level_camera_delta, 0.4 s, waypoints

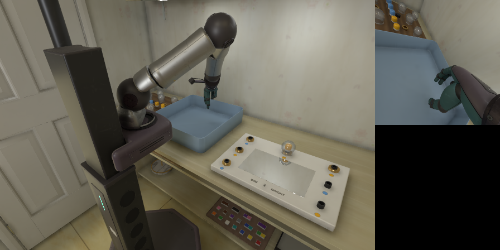R 91 473 1061, 0 100 0, 0 0 100, 46, tips 15 16 124, 23 77 125, 6 77 126, -10 40 66, -21 39 60. Base. Camera 606, -3 49 87, 100 5 0

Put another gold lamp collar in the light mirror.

R377499622501459500501t500500500i500501500m500500500r500500500l500500500 B500500500
